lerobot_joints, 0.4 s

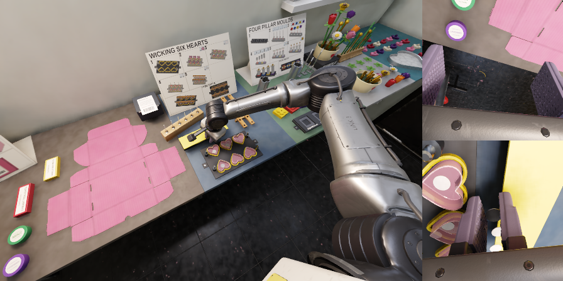R joints 90 52 -110 108 75 -65 -37, 513 -269 838, 16 2 -99, 98 13 16, 17. L joints 100 49 -92 70 94 -97 21, 620 407 1043, 0 0 -100, 0 -100 0, 94. Torso joints 272. Camera 215 -42 1407, 42 -32 -85, -61 -79 0
{"right_j1.pos": 89.6, "right_j2.pos": 52.3, "right_j3.pos": -109.6, "right_j4.pos": 108.1, "right_j5.pos": 75.4, "right_j6.pos": -65.2, "right_j7.pos": -37.4, "right_grip.pos": 18, "left_j1.pos": 99.7, "left_j2.pos": 48.5, "left_j3.pos": -92.3, "left_j4.pos": 69.5, "left_j5.pos": 94.3, "left_j6.pos": -96.9, "left_j7.pos": 21.2, "left_grip.pos": 100, "t1.pos": 271.9}

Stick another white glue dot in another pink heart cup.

{"right_j1.pos": 91.8, "right_j2.pos": 52.7, "right_j3.pos": -109.6, "right_j4.pos": 108.4, "right_j5.pos": 84.9, "right_j6.pos": -72.2, "right_j7.pos": -40.5, "right_grip.pos": 16, "left_j1.pos": 100.0, "left_j2.pos": 48.6, "left_j3.pos": -92.6, "left_j4.pos": 69.7, "left_j5.pos": 94.6, "left_j6.pos": -96.9, "left_j7.pos": 21.3, "left_grip.pos": 100, "t1.pos": 270.2}
